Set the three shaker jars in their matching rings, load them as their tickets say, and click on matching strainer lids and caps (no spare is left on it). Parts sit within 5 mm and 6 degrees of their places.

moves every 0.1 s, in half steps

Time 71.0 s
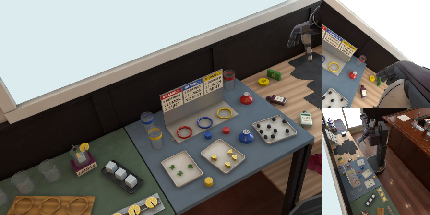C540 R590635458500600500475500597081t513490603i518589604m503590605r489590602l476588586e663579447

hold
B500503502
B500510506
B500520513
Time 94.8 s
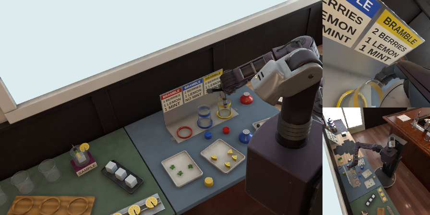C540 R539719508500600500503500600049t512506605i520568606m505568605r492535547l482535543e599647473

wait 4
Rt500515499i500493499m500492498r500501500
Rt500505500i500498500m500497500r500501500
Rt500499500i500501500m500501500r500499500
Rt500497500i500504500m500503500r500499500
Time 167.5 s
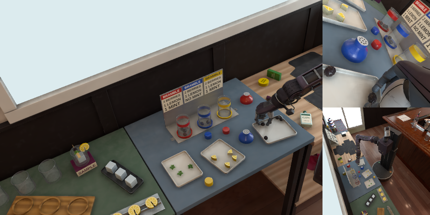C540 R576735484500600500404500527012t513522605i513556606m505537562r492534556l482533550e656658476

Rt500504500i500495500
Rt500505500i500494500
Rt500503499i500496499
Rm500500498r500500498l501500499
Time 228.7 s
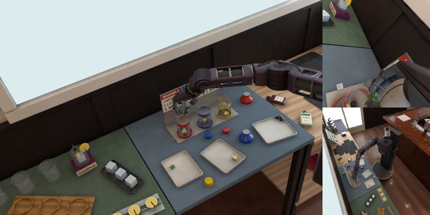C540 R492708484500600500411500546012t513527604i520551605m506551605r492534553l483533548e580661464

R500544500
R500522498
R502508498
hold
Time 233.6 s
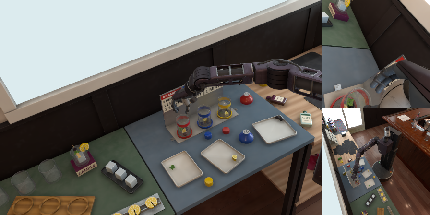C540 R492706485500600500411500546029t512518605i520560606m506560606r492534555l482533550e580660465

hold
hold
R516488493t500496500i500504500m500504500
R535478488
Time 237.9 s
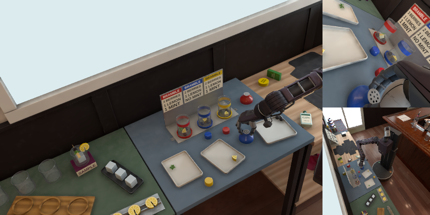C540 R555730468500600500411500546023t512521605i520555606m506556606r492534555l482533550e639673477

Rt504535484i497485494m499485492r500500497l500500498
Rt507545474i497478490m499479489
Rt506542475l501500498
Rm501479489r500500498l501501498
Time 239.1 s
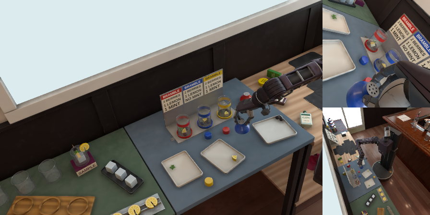C540 R551715471500600500411500546011t521530602i523562606m503545602r492535548l482534543e638667479

R438428540t494527486i494466485m501497498r500501499
R427442549t494530484i493464484m501496498l500501500
R421454553t495533480i493462482m501494496
R415466557t494533480
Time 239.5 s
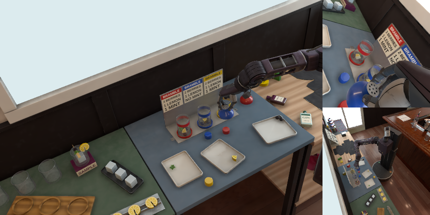C540 R536704482500600499411501546011t521531602i523562606m503545602r492536547l482535543e626661481

R415474557
R417484555t493532481
R423494551
R442512538t492532481
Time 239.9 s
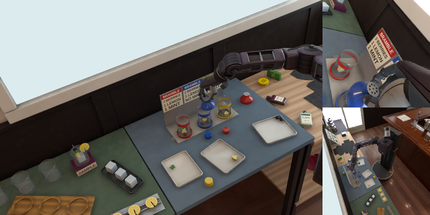C540 R521701493501600499411501546011t521531602i522563606m503545602r492536547l482535543e609659479

R465520522
R487516509t491532480
Rt490530483i494463483m501495497
R500502498t487523488i494467486m502498499r500501499l500500499
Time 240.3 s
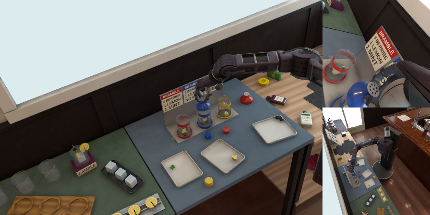C540 R517704496500600500411500546011t518531602i523563606m503547603r492536547l482535543e604660477

Rt487521490i494468488
R500500498i494468487
R504502498502500506500
R508506500505500514500t498517492i494468486m501504502r500500501
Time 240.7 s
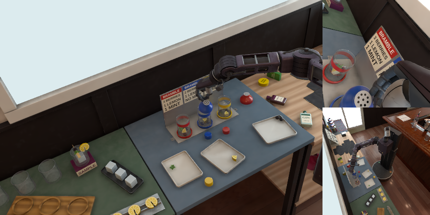C540 R517705496497600501411497546000t505539599i517538598m505547603r492537546l481535542e605661478

R510508499507500516500t510517493i501493499m500494498
R510508497505500516500t510513494m499489495
R506510498t506489507i503516510m500498501r500497509l501497508
R502506498t504490507i503510507m499496501
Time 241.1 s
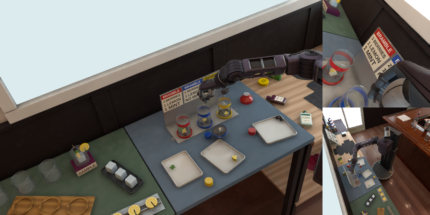C540 R518707497489599504412488546000t509541600i519541603m506549605r492534551l482533546e611664479

Rt504493506i502506505
Rt503499502i501498501m500494500
Rt501504499i499496499m500497499
Rt503522489i497488495m499489494r500500498l500501499
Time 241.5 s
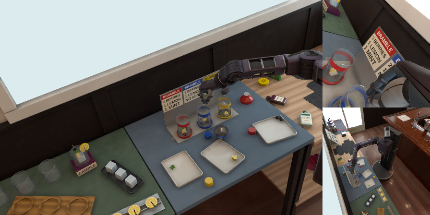C540 R518707497489599504412488546000t513536605i520544606m506544606r492534556l482532550e611664479

Rt505532481i495484492m498484490l501500498
Rt503523489i497488495m499489494r500500497l501500498
Rt501511495i498494497m499495497l501500498
Rt500499500i499500500m501500500r500500498l500500498
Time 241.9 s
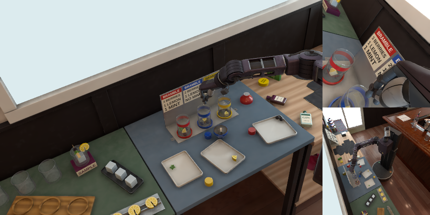C540 R518707497489599504412489546000t513546601i521540604m504538602r492534553l483533547e611664479

Rt499494502i499502501m501504503r500500498l500500498
Ri500501501r500500498l500500498
Rr500501498l500501499
Rt498495501
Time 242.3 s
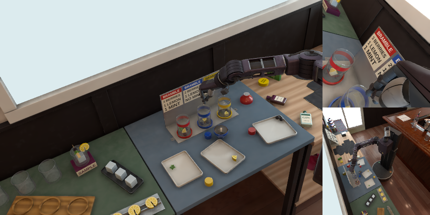C540 R518707497489599504412489546000t513544601i521542605m504539603r492534550l482534545e611664479

hold
Rt498495501i501500500m500504502r499501500
R509496487498502502500t497487503i502507502m500511504r499500501l500500501
R519492477496504502500t496469505i503523503m500523505r500500503l500499502
R526494468490510505500t496454503i502537501m500539504r500499504l501498503
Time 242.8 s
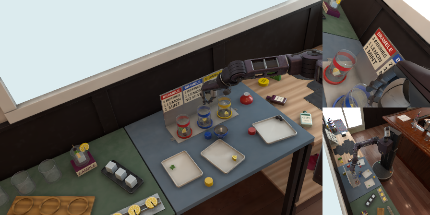C540 R521706494488599502413488548015t511527605i524555608m504554607r492534552l482533547e613664479

R530500468481516509500t498460500m500536500r500500504l500499503
R532506466475520514500t501477498i499519499r500500502
R532512466475522514500i498513498m501509498r500500502
R532516466475522514500i498509498r500500501l500501501
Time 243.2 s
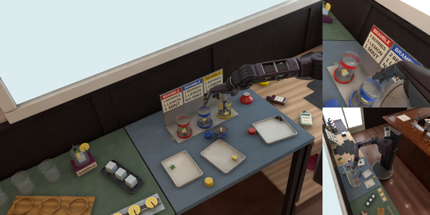C540 R527708487478597488423490563073t511496604i522581607m505583606r492534555l482532549e622668479

R530520466473522514500t501499500i498504499
R528524468473522514500
R526530472475524514500
R523536477475522514500t501501501i499500499m500500499
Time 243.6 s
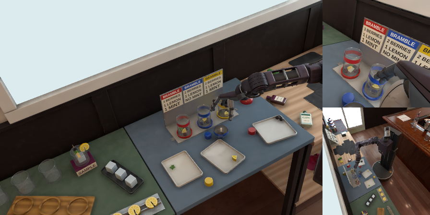C540 R532712481466591476433495574075t512495604i521583606m505583606r492534556l482533550e630674478

R517540483477520511500
R507542490484512507500
R502542496
R500530498
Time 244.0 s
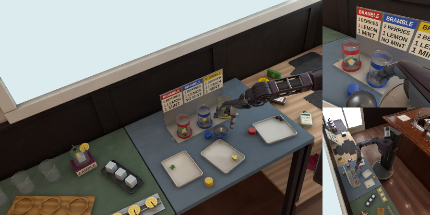C540 R534722478459586469441500581074t512496605i520583605m505583605r492534556l482533550e634680475

R500512498
hold
hold
R493516490
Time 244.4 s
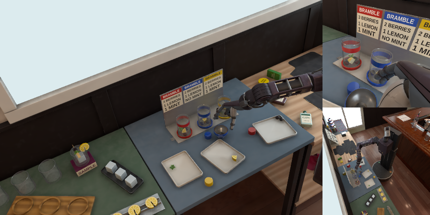C540 R534723478459586469441500581074t512496605i520583605m505583605r492534556l482533550e634681475

R487534485
R483538483
R485530487
R492516493
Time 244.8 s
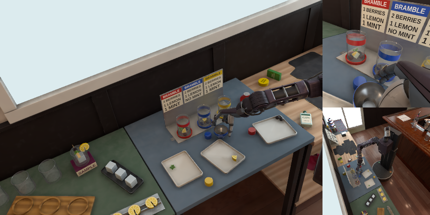C540 R531730476459586469441500581074t512496605i520583605m505583605r492534556l482533550e631685473

R498506496
hold
hold
Rt500504500i500495500m500495500
hold
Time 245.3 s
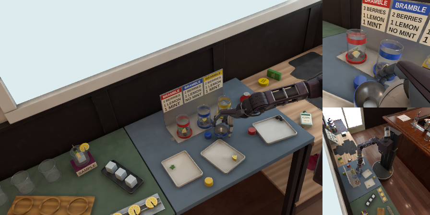C540 R531730476459586469441500581074t512496605i520583605m505583605r492534556l482533550e630686473

Rt500504500i500495500m500495500
Rt500504500i500495500m500495500
Ri500495500m500495500
Rt500504500i500495500m500495500
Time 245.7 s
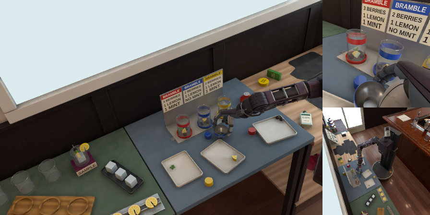C540 R531730476459586469441500581060t513502605i520575605m505575605r492534556l482533550e630686473

Ri500495500m500495500
Rt500499500i500499500m500495500
Rt500505500i500498500m500498500
Rt500512500i500496500m500497500r500500498l500500498
Rt501518499i499493500m500495499l501500498
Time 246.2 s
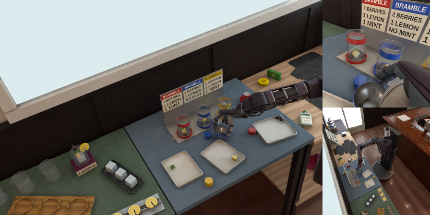C540 R531730476459586469441500581057t512503605i520572605m505572605r492534555l482533550e630686473

Rt501516500m500494499r500500497
Rt501516500i499491500m500492499l501500498
Ri499490500r500500498
Rt501516499r500500498l500500498
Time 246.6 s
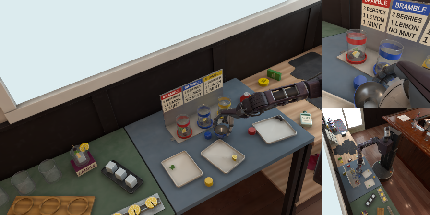C540 R531730476459586469441500581055t513504605i520572605m505572605r492534552l483533547e630686473

R500498498r500500498l500500498
R500490498502500498500
R500482498506500496500r500500498l500500498
R500480498511500489500
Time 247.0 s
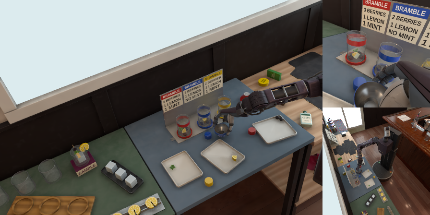C540 R531728476461587472441499581055t513504605i520572606m505572605r492534550l482533545e630685474

R498482496515500483500
R502484496519498475500r500501498l500501499
R506484498522498471500
R508488498524498470500
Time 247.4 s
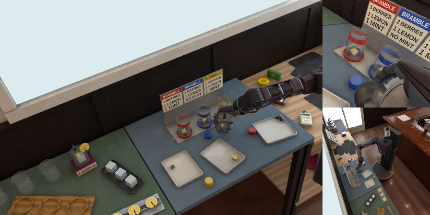C540 R532725476477596484440499580055t513504605i520572606m505572605r492535548l482534543e624681475

R512492497524498470500e467468510
R512496497524496470500e463460510
R514498499524498470500e460458508
R514500497524498470500e454460505
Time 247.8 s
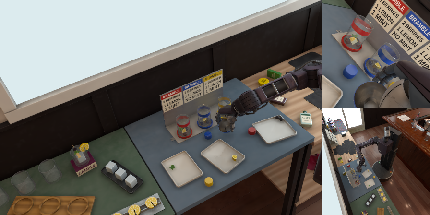C540 R535725476496600499438499579055t513504605i520572606m505572605r492535548l482534543e617674477

R512500497524498470500r499501499l500501499e450448505
R512502495522498471500e440422504
R512504497522498469500e426408495
R512506499524498468500e421416483
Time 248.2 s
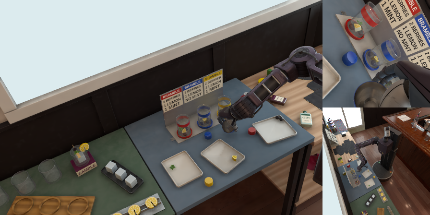C540 R539726477520596517437499577055t513504605i520572606m505572605r491535547l482535542e604660478

R510510499524498470500e420428473
R508510498522498475500
R504510498519500479500e438466466
R502512498511500483500e454478473
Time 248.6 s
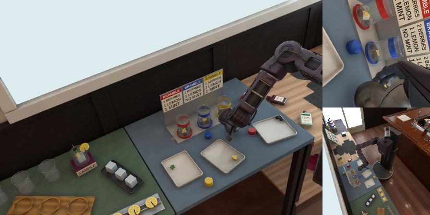C540 R541728477535589530436499577055t513504605i520572606m505572605r491535547l482535542e590649472

R500514496505500490500e471492482
R500510496e485502491
Re494502496
hold
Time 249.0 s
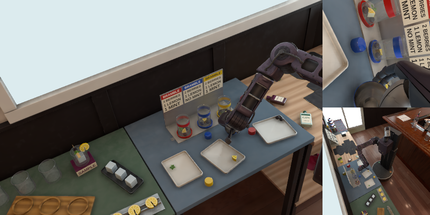C540 R541730477539586532436500577055t513504605i520572606m505572605r491535547l482535542e585648469

hold
hold
hold
R502500498502498500500
R502506498
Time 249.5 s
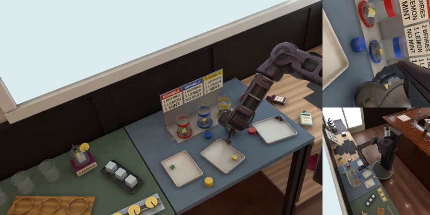C540 R541730477539586533435500576055t513504605i520572606m505572605r491535547l482535542e586648469

R500510498
R500512498
R500510498
R500508498
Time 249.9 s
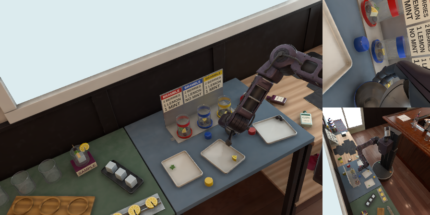C540 R541732477539586533435499576055t512504605i520572606m505572605r491535547l482535542e585650469

R500498498
hold
hold
hold
hold
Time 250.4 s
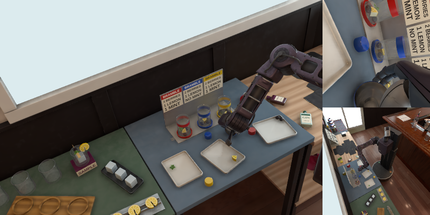C540 R541732477539586533435500576055t512504605i520572606m505571605r491535547l482535542e585649469

hold
Rt501509500i500495500m500496500
Rt500501500i500499500m500499500
Rt500498500i500502500m500502500
Rt500496500i500504500m500504500
Rt500492500i500510500m500511500r500500501l500500501
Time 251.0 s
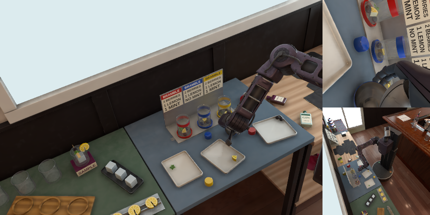C540 R541732477539586533435500576060t512501605i520574606m505574605r491535547l482535542e585649469

Rr500499503l500499503
Rt501497500r500499506l501497504
Rm500501500l500499503
Rl501498503
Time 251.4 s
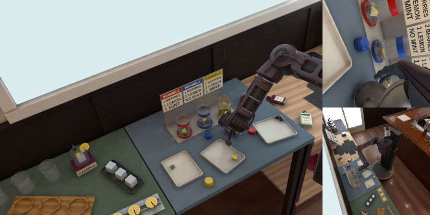C540 R541732477539586533435500576075t512495605i520582606m505583605r491534551l482533546e585649469

Rr500500502
Rl501499502
Rr500500502
Rm501500500
Rl500500501
R502498498
Rl500501501
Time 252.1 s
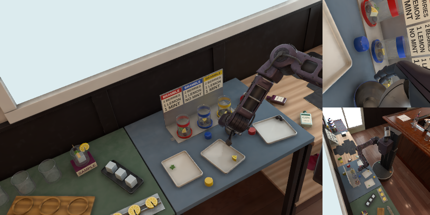C540 R541732477539586533435500576074t513496605i520582606m506582606r491534555l482532550e585649469

R502498498
hold
hold
R500498498494500506500
R502498500489500513500
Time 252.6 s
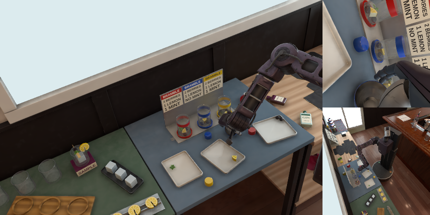C540 R541732477536588531435500576074t513496605i520582606m506582606r491534555l482533550e586649470

R504498502483500519500e533488520
R504498502477498523500
R504496502476498528500
R504496502476500528500
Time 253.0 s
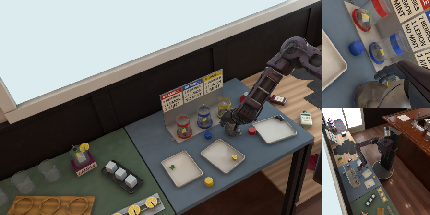C540 R541732477520597517435500576074t513496605i520582606m506582606r491534555l482533550e596647475

R504496500476500528500
R504498500476498528500e568518526
R504498502476498528500
R504498504476498528500
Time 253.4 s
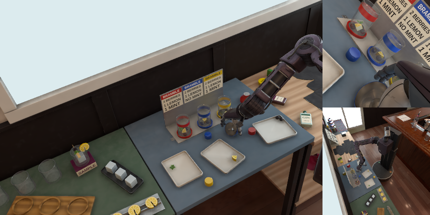C540 R542732477502600502434500575074t513496605i520582606m506582606r491534555l482533550e609650479

R504500502474500528500
R504500502474500528500
R504500502476498528500e566534506
R504500504476498528500
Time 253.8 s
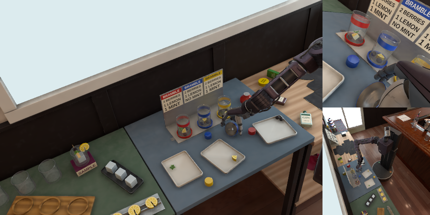C540 R542732477480596481433501574074t513496605i520582606m506582606r491534555l482533550e622655481

R506502504476500528500
R504502502476500528500e554532497
R504502502476498526500e550540493
R504502502476498528500
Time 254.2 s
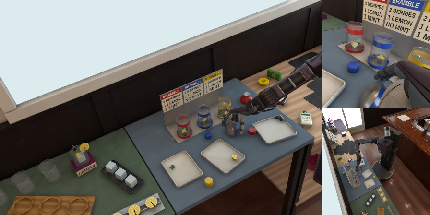C540 R542732478463586465432501574074t513496605i520582606m506582606r491534555l482533550e633662480

R502502502476500528500e541542487
R502502502476500528500
R504504502476498528500
R504504502476498526500
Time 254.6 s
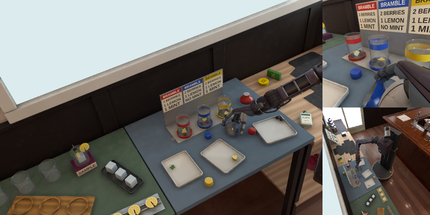C540 R542732478447569450432500573074t513496605i520582606m506582606r491534555l482533550e639670478

R502502500479500521500
R500500500487500517500
R500502500493500508500
R500500498
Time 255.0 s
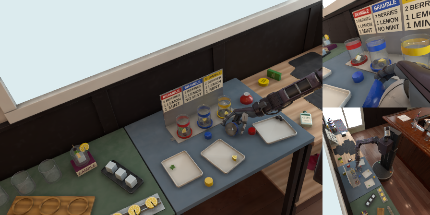C540 R543732478441559445431500573074t513496605i520582606m506582606r491534555l482533550e641673477

hold
hold
R498500500500504500500t500504500i500496500m500496500
R498500500500508500500
Rt500504500i500496500m500496500
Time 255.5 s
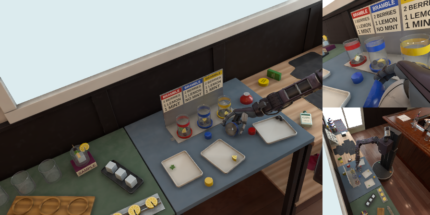C540 R542732478440559445433500574070t513498605i520580606m506580606r491534555l482533550e642675476

Rt500504500i500497500m500496500
Rt500504500i500497500m500495500
Rt500504500i500496500m500495500
Rt500504500m500495500
